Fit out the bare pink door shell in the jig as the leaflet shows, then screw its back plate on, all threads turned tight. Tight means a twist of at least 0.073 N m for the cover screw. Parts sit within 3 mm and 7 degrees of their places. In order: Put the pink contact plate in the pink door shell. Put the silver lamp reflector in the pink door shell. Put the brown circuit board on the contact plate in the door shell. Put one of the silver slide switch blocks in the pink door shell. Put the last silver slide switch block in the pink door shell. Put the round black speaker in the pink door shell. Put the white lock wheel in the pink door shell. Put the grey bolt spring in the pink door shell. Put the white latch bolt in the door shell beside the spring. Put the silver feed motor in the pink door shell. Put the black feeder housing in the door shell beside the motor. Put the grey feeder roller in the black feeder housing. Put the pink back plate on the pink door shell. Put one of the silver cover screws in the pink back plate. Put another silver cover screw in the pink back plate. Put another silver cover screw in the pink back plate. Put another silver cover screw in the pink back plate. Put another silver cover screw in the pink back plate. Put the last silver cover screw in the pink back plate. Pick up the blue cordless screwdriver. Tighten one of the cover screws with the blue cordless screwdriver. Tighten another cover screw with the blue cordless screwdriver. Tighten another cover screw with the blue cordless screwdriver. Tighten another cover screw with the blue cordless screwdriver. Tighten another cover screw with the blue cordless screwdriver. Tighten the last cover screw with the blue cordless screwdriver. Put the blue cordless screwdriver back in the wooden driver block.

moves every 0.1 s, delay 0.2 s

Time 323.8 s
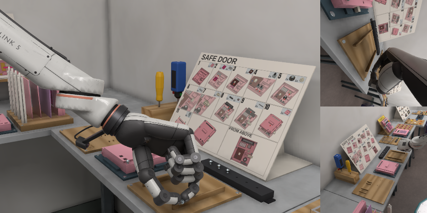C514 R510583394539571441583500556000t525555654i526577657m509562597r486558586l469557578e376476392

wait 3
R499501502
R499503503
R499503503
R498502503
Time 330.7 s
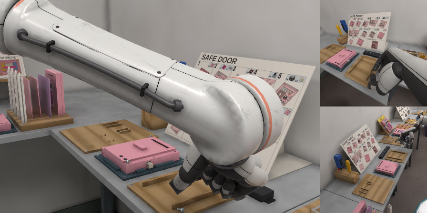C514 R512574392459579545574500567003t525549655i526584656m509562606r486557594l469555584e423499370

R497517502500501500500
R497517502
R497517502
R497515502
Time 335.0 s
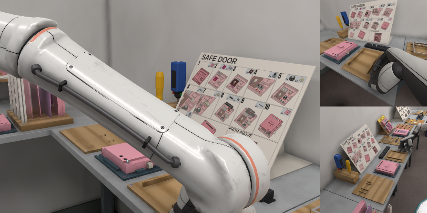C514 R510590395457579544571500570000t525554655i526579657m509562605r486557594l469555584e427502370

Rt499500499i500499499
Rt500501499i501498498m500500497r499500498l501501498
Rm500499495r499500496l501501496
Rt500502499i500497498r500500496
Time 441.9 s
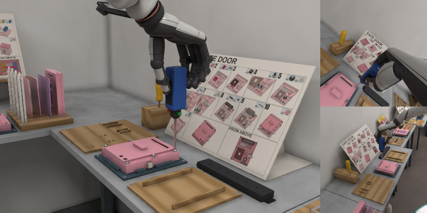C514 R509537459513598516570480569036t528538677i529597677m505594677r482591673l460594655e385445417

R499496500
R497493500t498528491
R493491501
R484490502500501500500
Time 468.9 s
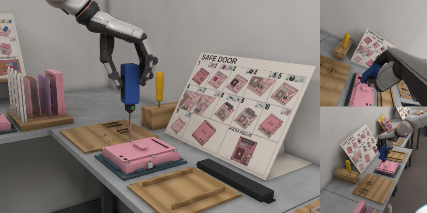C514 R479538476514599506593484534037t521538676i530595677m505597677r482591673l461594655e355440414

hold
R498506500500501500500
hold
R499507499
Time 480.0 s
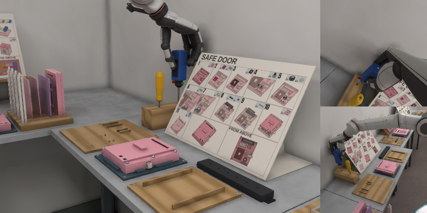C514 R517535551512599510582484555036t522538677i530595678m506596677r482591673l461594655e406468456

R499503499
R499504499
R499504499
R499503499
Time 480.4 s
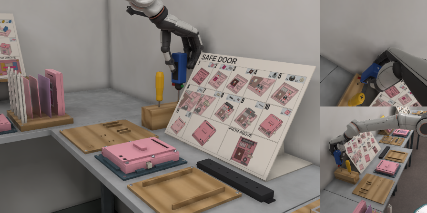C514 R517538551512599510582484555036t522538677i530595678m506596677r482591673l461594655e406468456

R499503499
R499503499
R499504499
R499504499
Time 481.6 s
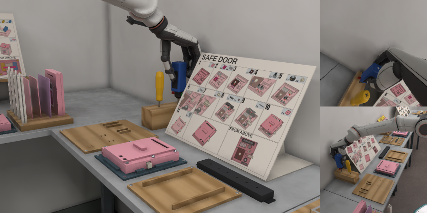C514 R517545552512599510582484555036t522538677i530595678m506596678r482591673l461594655e407469457

R499498499
hold
hold
hold
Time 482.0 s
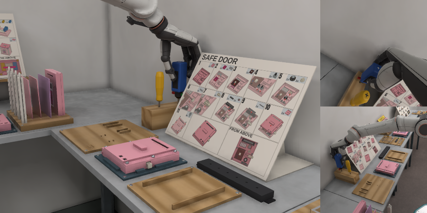C514 R517545552512599510582484556036t522538676i530595678m506596678r482591673l461594655e407469457

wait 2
Rt502519495i499489497m501492497
Rt500505499i500497499m500498499
Rt500499500i500501500m500501500r500501500l500501500
R499499499500500500500t500499500i500501500m500501500r500502500l500502500
Rt500499500i500502500m500502500r500503500l500503500
Rt500498500i500502500m500503500r500503500l500503500
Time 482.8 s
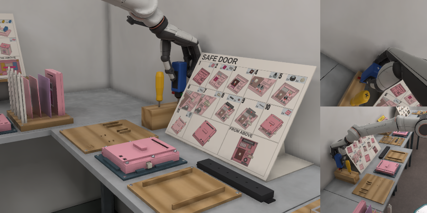C514 R517545551512599510582484556039t522536677i530597678m506597678r482592673l461595655e407469457

Rt500494500i500505500m500506500r500508500l500508500
Rm500504500r500509500l500509500
Ri500502500m500501500
Rt500499500
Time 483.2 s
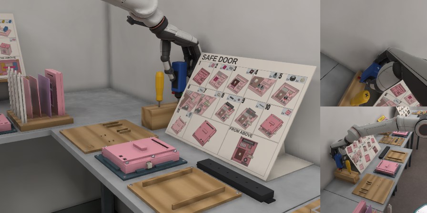C514 R517545551512599510582484556050t522531677i530602678m506603678r482600673l461603655e407469457

R499497499
R499494499
R499488499
R499479499
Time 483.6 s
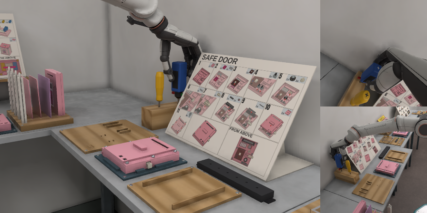C514 R517545551512599510582484556051t522530677i530602678m506602678r482603673l461606655e406469457

R498470499
R498462498
R497458497
R492460495
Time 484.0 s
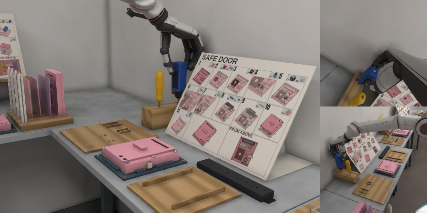C514 R517532551513599510582484555051t522530677i530602678m506602678r482603673l461606655e405467456

R485465490
R474475482
R466482476
R462487474
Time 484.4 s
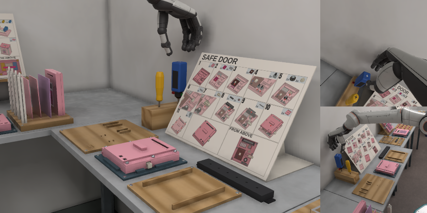C514 R512519548513599510582484555051t522530677i530602678m506602678r482603673l461606655e399460451

R464491476
R472494481
R483496488
R493499495
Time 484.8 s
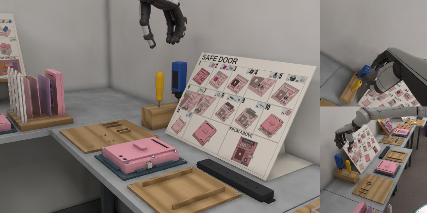C514 R496514537514598511581482555051t522530677i530602678m506602678r482603673l461606655e385449440

R498500498
hold
hold
hold
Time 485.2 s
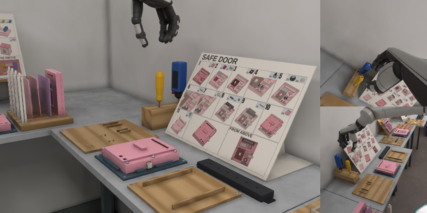C514 R494514536513599510582484555051t522530677i530602678m506602678r482603673l461606655e384448439

hold
hold
hold
hold
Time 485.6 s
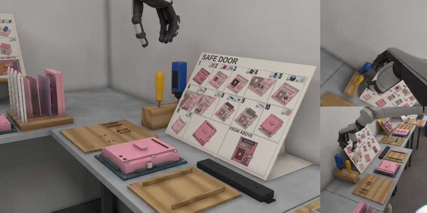C514 R494514536512599510582484555051t522530677i530602678m506602678r482603673l461606655e384448439

hold
hold
hold
hold
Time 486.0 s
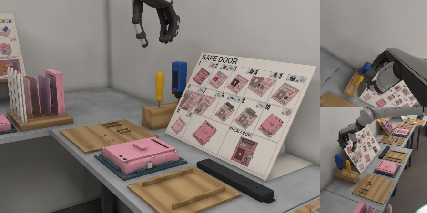C514 R494514536512599510582484555051t522530677i530602678m506602678r482603673l461606655e384448439

done
